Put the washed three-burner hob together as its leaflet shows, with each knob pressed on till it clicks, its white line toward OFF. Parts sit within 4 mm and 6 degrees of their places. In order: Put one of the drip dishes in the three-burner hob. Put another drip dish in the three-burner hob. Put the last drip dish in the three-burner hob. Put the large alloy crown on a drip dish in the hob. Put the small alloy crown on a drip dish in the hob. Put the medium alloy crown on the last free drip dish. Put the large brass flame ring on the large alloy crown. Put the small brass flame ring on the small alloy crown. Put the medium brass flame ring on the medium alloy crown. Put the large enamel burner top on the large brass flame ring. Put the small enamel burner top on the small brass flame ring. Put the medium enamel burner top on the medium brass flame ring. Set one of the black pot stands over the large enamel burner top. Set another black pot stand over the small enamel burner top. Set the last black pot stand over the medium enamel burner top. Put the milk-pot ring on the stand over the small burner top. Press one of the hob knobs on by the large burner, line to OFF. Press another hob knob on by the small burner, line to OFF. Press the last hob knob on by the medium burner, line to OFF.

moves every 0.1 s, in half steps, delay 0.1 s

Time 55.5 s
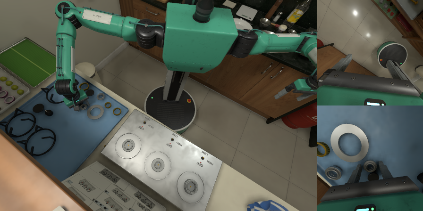C562 R399706350500600500422500438053e396617436 L678651344500600501400500506110e717626422

R502498502500500500460
R502498502500500500460
R500498502500500500460
R500498502500500500490
R500498502500500500490
R502498502500500500490
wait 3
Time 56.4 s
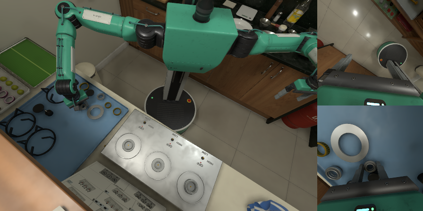C562 R399706350500600500422500438038e396617436 L678651344500600501400500506110e717626422

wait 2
R502486498
R507472495
R523460486500506500500
R539456472498510500500
R562460457500516500500
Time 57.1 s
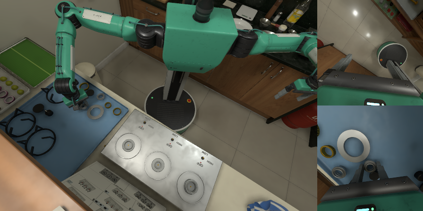C562 R403699346500600500419500441038e395617435 L678651344500600501400500506110e717626422

R576466448500520500500
R583470441500520500500
R585470439500520500500
R585468441500522500500
R585468441500522500500
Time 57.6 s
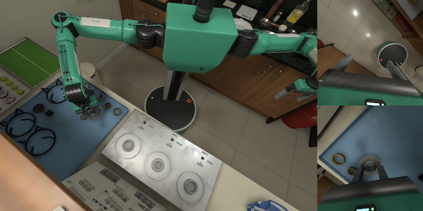C562 R425690331499600500410500457038e393622417 L678651344500600501400500506110e717626422

R583468441500520500500
R583470441500520500500
R582470443498522498500e514512405
R584470443498522498500e518506406
R585472441498522500500e525506401
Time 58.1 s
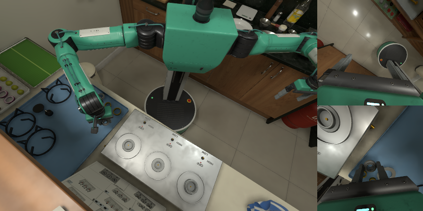C562 R447683315500600500403500476038e396626393 L678651344500600501400500506110e717626422

R585478439500520500500e531506396
R585486439500520500500
R585490439500522500500
R585494439498522500500
R585496439498522500500
